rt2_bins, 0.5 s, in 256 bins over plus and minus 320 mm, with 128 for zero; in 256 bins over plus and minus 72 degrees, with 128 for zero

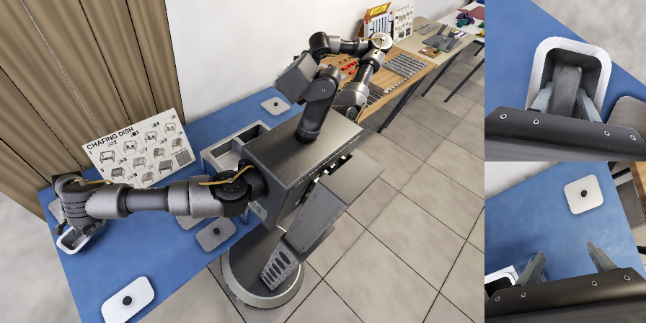R 436 -441 302, 30 -5 -95, -17 -99 0, 80. L 464 693 36, -11 28 -95, 94 35 0, 46. Base. Camera -166 466 987, 44 -44 -78, -64 -76 7

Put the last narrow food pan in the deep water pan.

0 128 128 128 128 128 128 69 128 128 147 128 128 128 113 128 128 128
